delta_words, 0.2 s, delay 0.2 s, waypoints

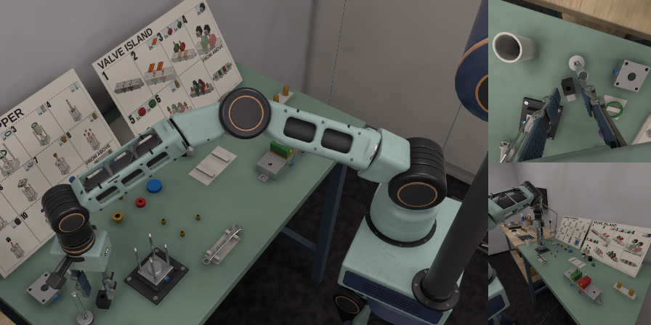R -306 1048 570, 0 100 0, -100 0 10, 41. Base. Camera 1115, 0 75 66, 100 0 0

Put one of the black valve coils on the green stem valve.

R right 2 down 16 away 1 tipaway 0 B501500500
